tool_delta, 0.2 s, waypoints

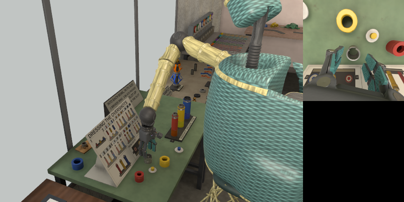R -20 987 1255, -1 100 1, -65 0 -76, 63. Base. Camera 1064, 0 47 88, 100 0 0

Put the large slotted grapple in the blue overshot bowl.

R502499516 B500500500
